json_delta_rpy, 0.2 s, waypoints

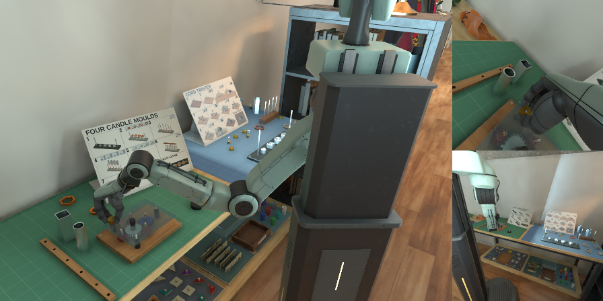R 93 685 76, -1 1 -100, 40 91 0, 16, tips 19 38 148, 31 73 150, 8 74 149, -14 52 67. Base. Camera -801 357 821, 88 -5 -47, -4 -100 3

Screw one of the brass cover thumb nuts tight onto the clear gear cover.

{"arm": {"position": {"x": -1.0, "y": 0.8, "z": -0.2}, "rotation": {"roll": -0.3, "pitch": -0.7, "yaw": -18.5}, "grip": 0.01, "thumb": {"thumb_x": 4.2, "thumb_y": 29.1, "thumb_z": -11.0}, "index": {"index_x": -3.5, "index_y": -15.5, "index_z": -5.9}, "middle": {"middle_x": -1.5, "middle_y": -14.0, "middle_z": -6.0}, "ring": {"ring_x": -0.7, "ring_y": -0.5, "ring_z": 0.1}}, "base": {"forward": -0.2, "left": 0.0, "turn_left": 0.0}}
